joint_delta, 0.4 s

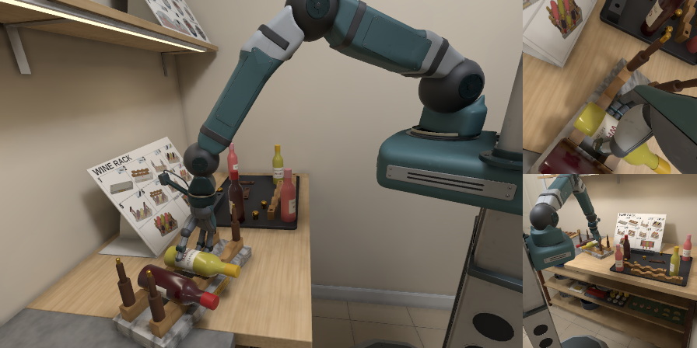R joints -46 58 87 29 126, 463 443 81, -5 65 -76, 19 -74 -65, 44, tips 15 17 124, 21 75 125, 4 76 126. Torso joints 772. Base. Camera -11 713 462, 62 -71 -34, -77 -64 -4

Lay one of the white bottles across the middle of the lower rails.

R499503495505501502t500498500i500502500m500502500
